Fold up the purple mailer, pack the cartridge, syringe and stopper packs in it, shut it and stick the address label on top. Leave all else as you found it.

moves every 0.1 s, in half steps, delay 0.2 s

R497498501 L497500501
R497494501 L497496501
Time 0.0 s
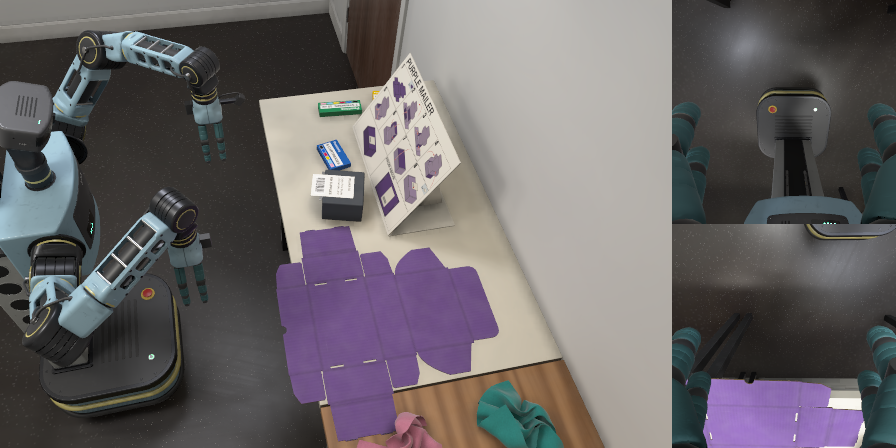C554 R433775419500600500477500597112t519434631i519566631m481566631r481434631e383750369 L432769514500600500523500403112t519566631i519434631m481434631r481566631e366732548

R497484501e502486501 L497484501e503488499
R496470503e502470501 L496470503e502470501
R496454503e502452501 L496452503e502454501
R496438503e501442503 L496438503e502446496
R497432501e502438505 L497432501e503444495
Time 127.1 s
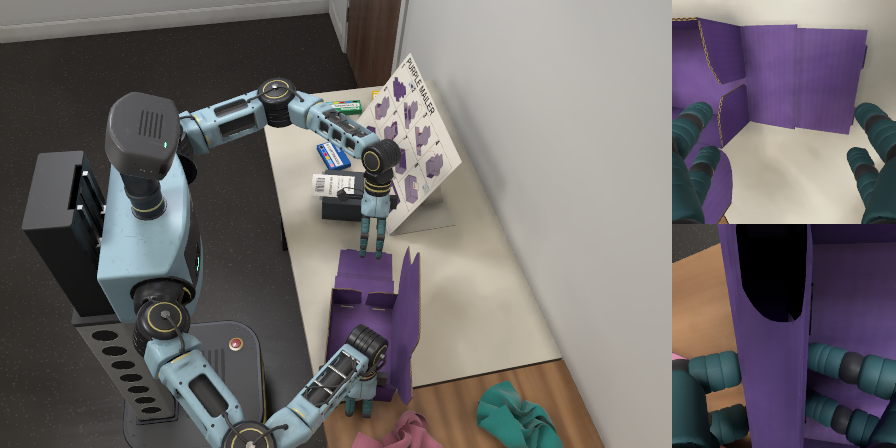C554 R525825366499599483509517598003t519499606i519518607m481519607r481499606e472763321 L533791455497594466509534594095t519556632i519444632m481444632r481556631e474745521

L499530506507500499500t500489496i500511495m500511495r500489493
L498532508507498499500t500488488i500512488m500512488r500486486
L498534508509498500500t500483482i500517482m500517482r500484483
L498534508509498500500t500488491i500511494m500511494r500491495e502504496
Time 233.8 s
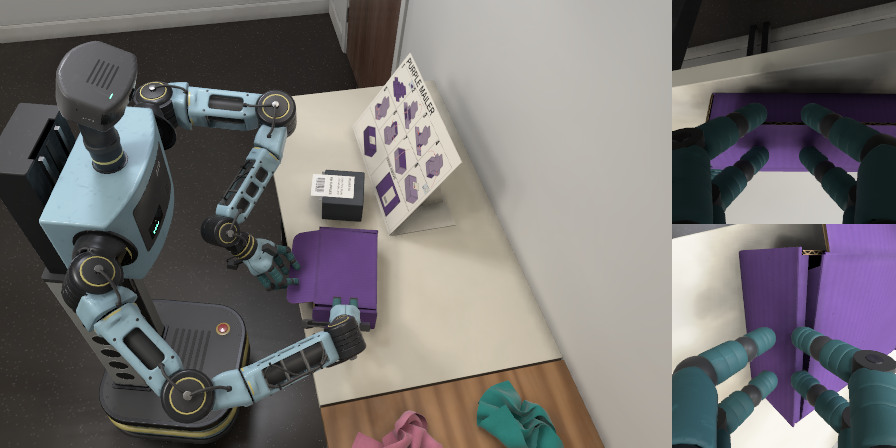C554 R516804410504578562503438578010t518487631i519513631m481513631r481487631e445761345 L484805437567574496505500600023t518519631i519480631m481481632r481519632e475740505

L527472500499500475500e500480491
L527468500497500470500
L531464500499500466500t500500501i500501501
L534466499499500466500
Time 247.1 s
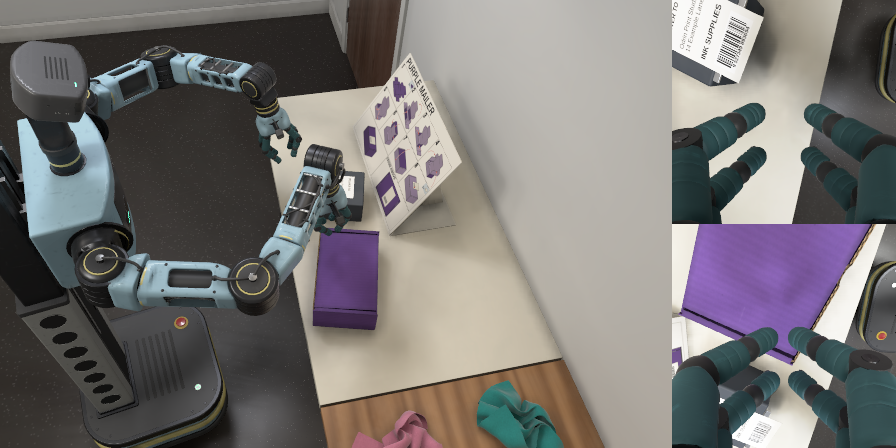C554 R507784460509600501408509462006t518488631i519511631m481511631r481489631e470742391 L476787519528595489409523465026t518522631i519479631m481479631r481521631e395753560

L503516412525526417500
L502534463525526417500t500499500
L500550513525526417500
L497554543522522428500
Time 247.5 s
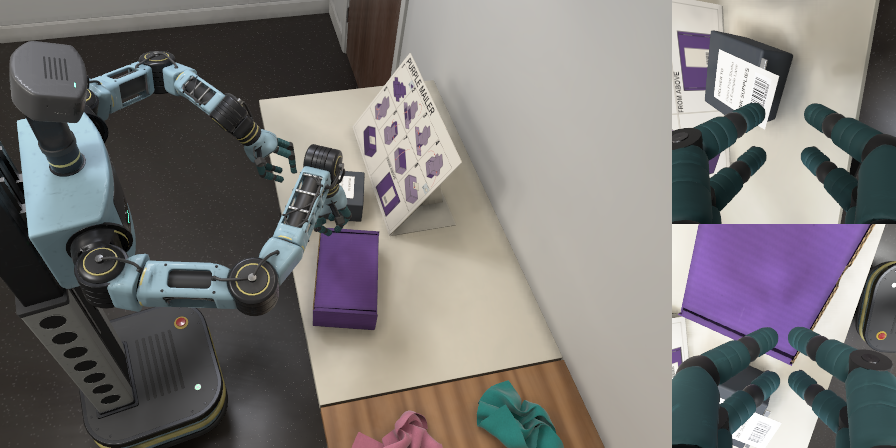C554 R507784460509600501408509462006t518488631i519511631m481511631r481489631e470742391 L478788504563578497423561481026t518522631i519479631m481479631r481521631e392758561

L493548546517518446500
L491532531511512468500e445510513
Le472502507
L497506505504502493500
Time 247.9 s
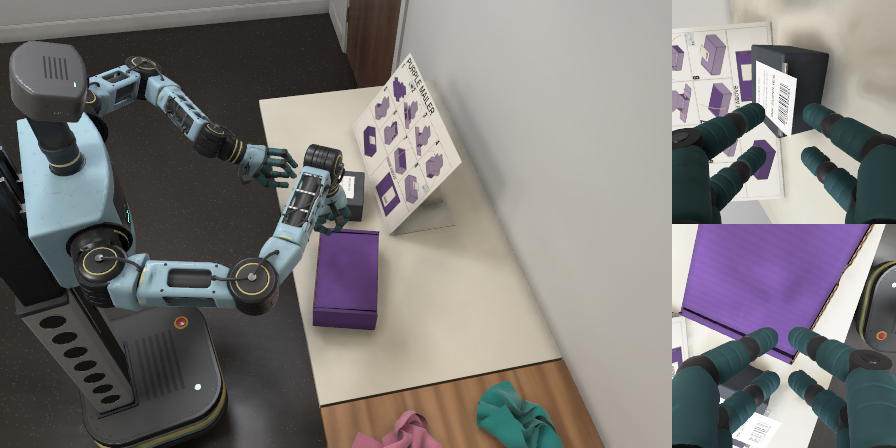C554 R507784461509600501408509462006t518488631i519511631m481511631r481489631e470742391 L480795508588547495453588498025t518521631i519479631m481479631r481521631e377766564

hold
hold
hold
hold
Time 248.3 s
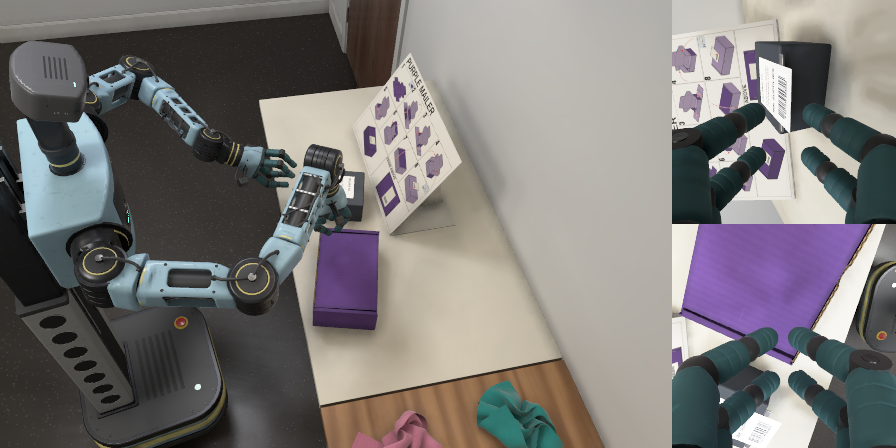C554 R507784460509600501408509462006t518488631i519511631m481511631r481489631e470742391 L479797510591541494460591502025t518521631i519479631m481479631r481521631e373766565

L505508498501500498500
L514516498500500496500
L528530498498500490500
L538538494498498486500
L546540496500498487500
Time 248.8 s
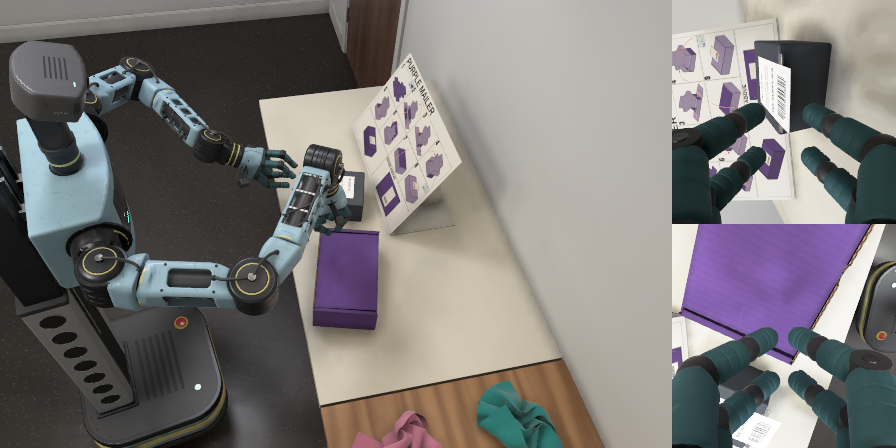C554 R507784460510600501408509462006t518488631i519511631m481511631r481489631e470742391 L480798510592540494460592503025t518521631i519479631m481479631r481521631e374767564

L550532493501500489500
L549520495500500491500
L545510495
L539504497
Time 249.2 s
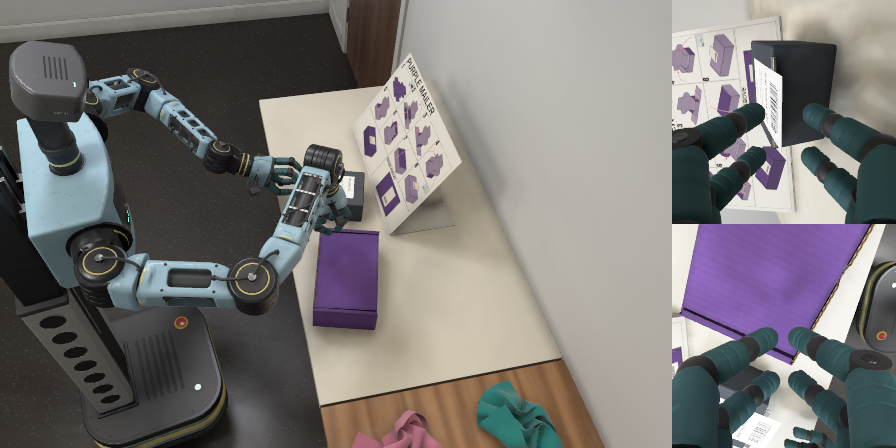C554 R507784460510600501408509462006t518488631i519511631m481511631r481489631e470742391 L487804509594533495467594502025t518521631i519479631m481479631r481521631e377774560

L535500497
L528498498
L519498498
Le514494498
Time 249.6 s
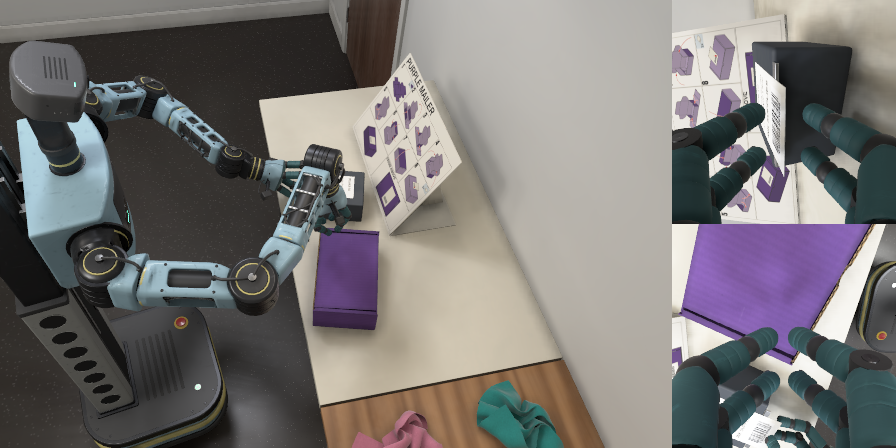C554 R507784460510600501408509462006t518488631i519511631m481511631r481489631e470742391 L495806509595531494469595501025t518521631i519479631m481479631r481521631e382776556

hold
hold
hold
hold
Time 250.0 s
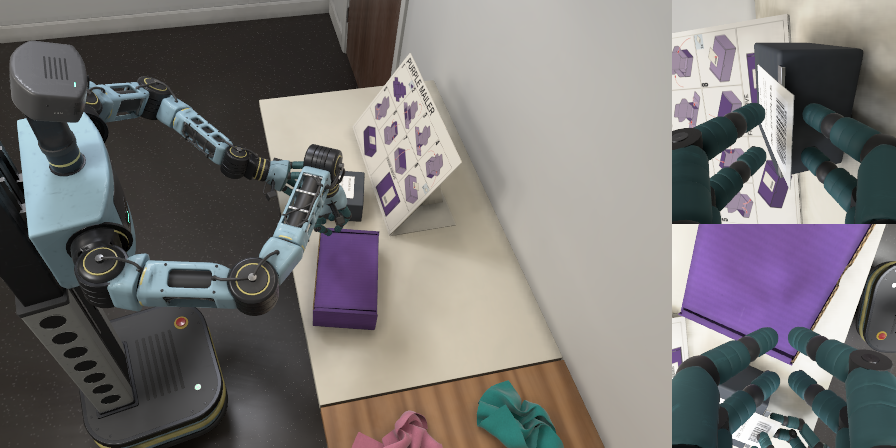C554 R507784460510600501408509462006t518488631i519511631m481511631r481489631e470742391 L497806509595531495469595501025t518521631i519479631m481479631r481521631e384776556

hold
Lt500494500i500504501m500505501r500494500
Lm500505501
Lt500494500i500504500m500505500
Lt500494500i500506500m500506500r500494500
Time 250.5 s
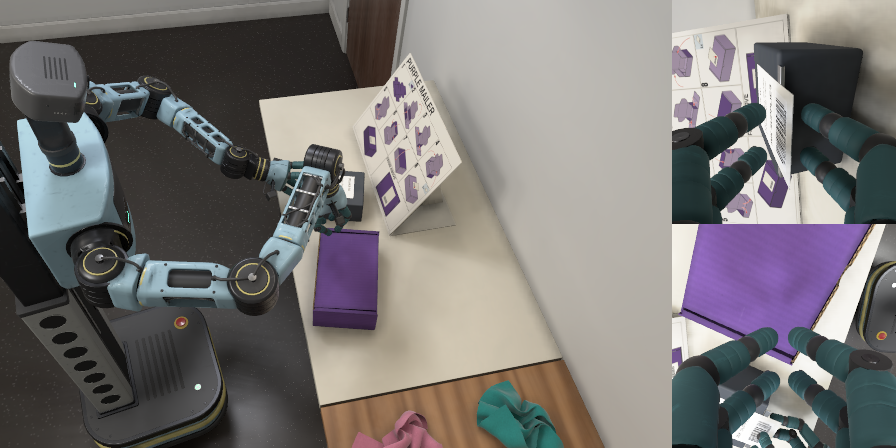C554 R507784460510600501408509462006t518488631i519511631m481511631r481489631e470742391 L497806509595531495469595501021t518518631i519481631m481480631r481519631e384776556

Lt500494500i500506500m500507500r500494500
Lt500494500m500506500r500494500
Lt500494500i500506500m500506500r500494500
Lt500494500i500506500m500506500r500494500
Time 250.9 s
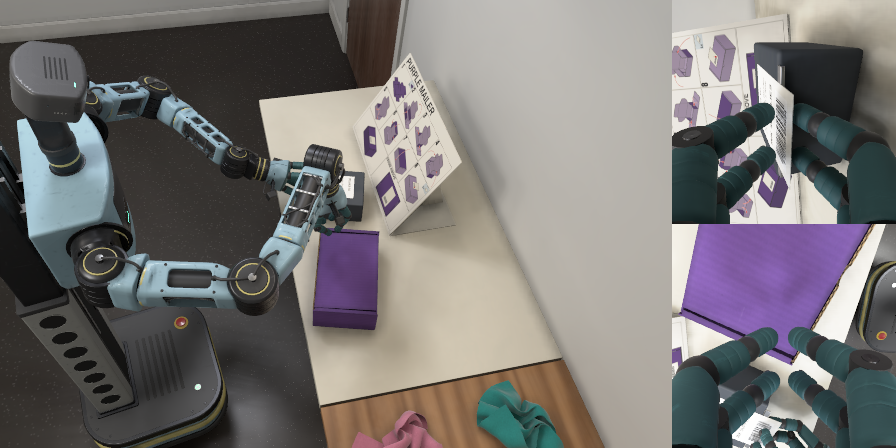C554 R507784460509600501408509462006t518488631i519511631m481511631r481489631e470742391 L497806509595531495469595501008t518511631i519487631m481487632r481512631e384776556

Li500506500m500506500r500494500
Li500503500m500503500
Lt500495497i500507496m500508496r500493496
Lt500490494i500514492m500515491r500487492
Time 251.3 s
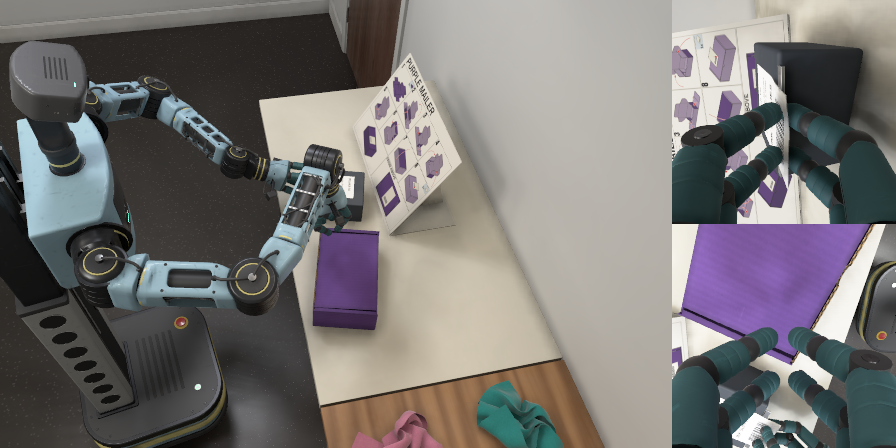C554 R507784460510600501408509462006t518488631i519511631m481511631r481489631e470742391 L497806509595531495469595501000t518506632i519491632m481492632r481507632e384776556

Lt500487492i500520489m500520488r500482489
Li500519490
Lr500484492
Lm500519490
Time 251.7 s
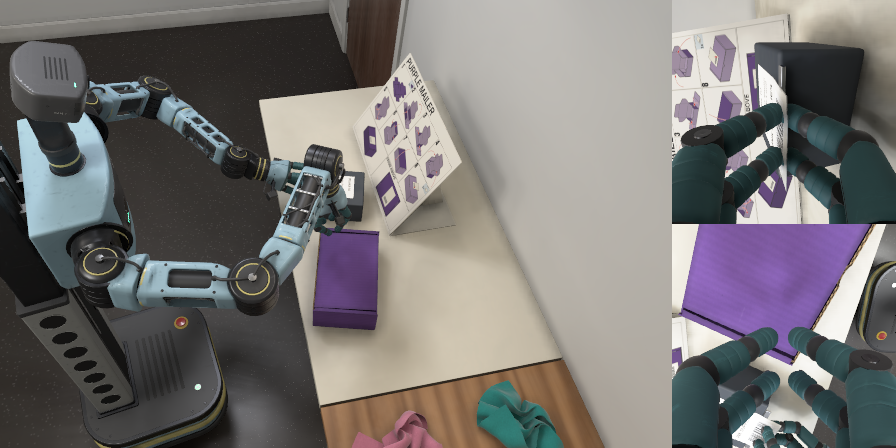C554 R507784460509600501408509462006t518488631i519511631m481511631r481489631e470742391 L498806509595531495469595502000t518504630i519493631m481493631r481505630e384776556

Lt500488494
L496498500
L494494499
L491486500
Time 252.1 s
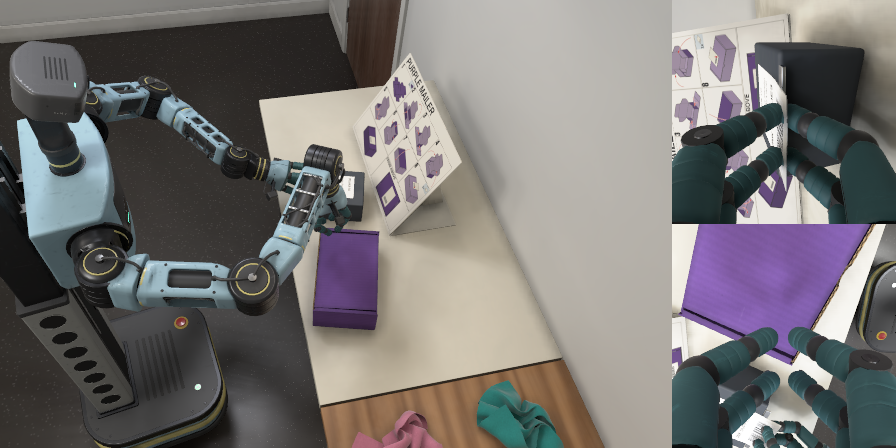C554 R507784460509600501408509462006t518488631i519511631m481511631r481489631e470742391 L498806509595531495469595502000t518504630i519493631m481493631r481505630e384776556

L487476500
L478462500
L470448501
L469436500
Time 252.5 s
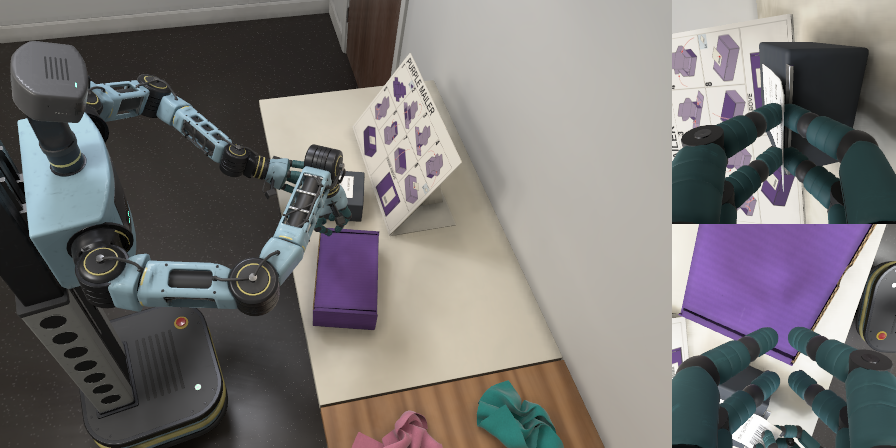C554 R507784460509600501408509462006t518488631i519511631m481511631r481489631e470742391 L497803509595531495469595502000t518504630i519493631m481493631r481504630e384775557

L470430494
L479434474
L493448446502500501500e536488491
L513462415501500503500
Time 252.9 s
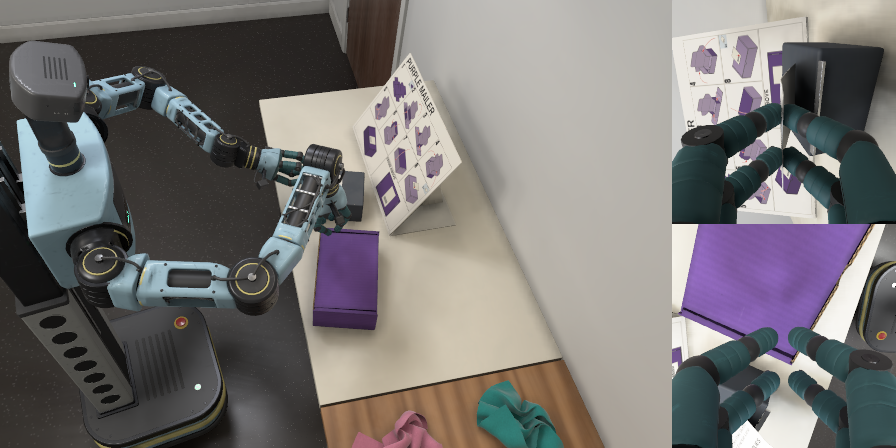C554 R507784460509600501408509462006t518488631i519511631m481511631r481489631e470742391 L492793509595531495469595501000t518504630i519493631m481493631r481504630e381771560

L527478389
R504500487500504500500 L537484373501500503500
R512500470500508500500 L540488364501500503500e600518409
R524500447501516498500 L541488362500500504500
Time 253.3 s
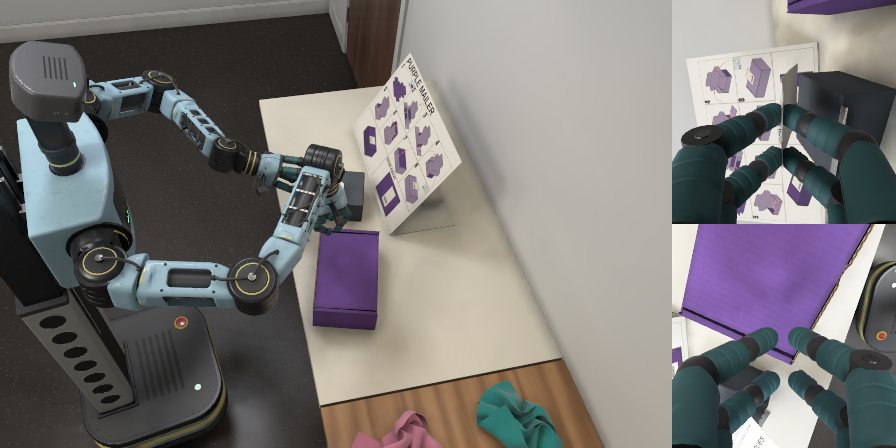C554 R507784460510600501408509462006t518488631i519511631m481511631r481489631e470742391 L494788495595532495468595502000t518504630i519493631m481493631r481504630e389771557

R534502425503524499500 L542490360
R542502409503528499500 L541490362500500504500
R546502400503532499500 L539492361e572496379
R547502398501532498500 L533498363e561490379
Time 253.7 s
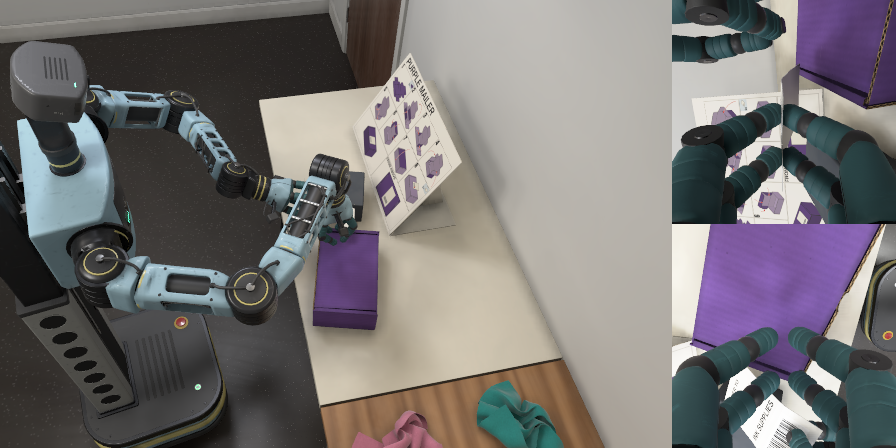C554 R512785452510599501405510471006t518488631i519511631m481511631r481489631e470742386 L502786473594534495466594502000t518504630i519493631m481493631r481504630e405773541

R547504398500532500500 L525508363501502503500
R548502401500532500500 L513518373
R547502403500530500500 L503524388498502504500
R539500416501526498500 L496522418
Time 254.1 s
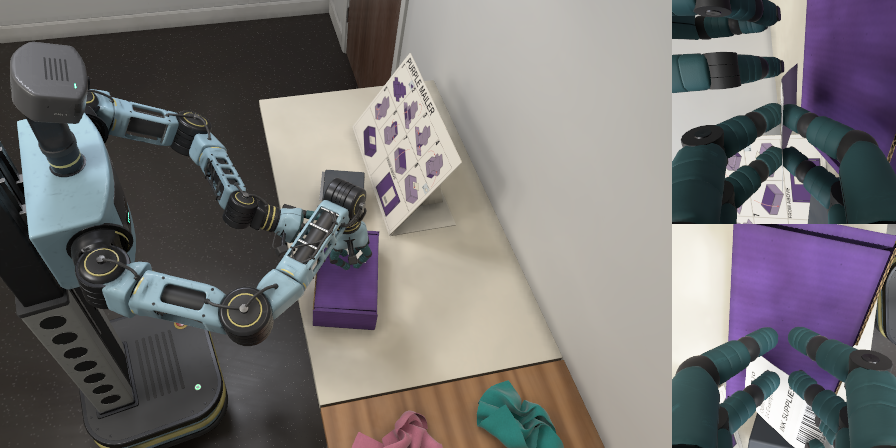C554 R520786435510599500401510489006t518488631i519511631m481511631r481489631e468743376 L508786450593536496464593502000t518504630i519493631m481493631r481504630e416773521

R528500438501520498500 L495516451
R517500461501514498500 L495508478
L496504494500500500500
L496500498t501489495r500484491
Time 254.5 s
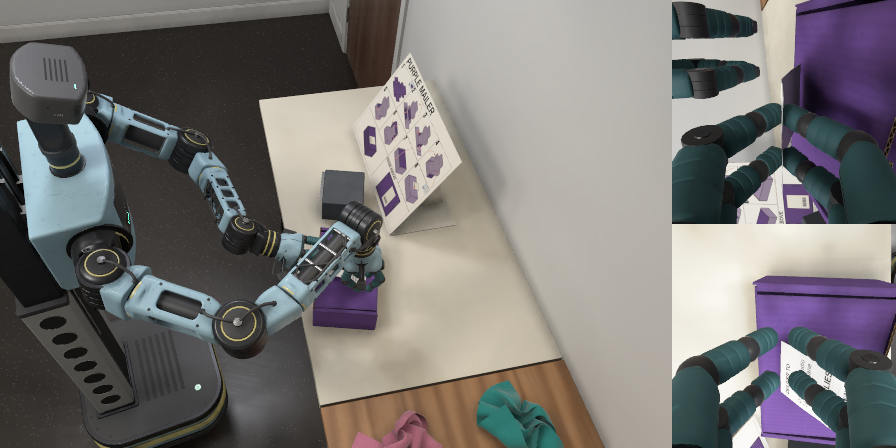C554 R527786421510599500401510504006t518488631i519511631m481511631r481489631e466743370 L508790437593537495463593502000t518504630i519493631m481493631r481504630e418773506

hold
hold
hold
hold
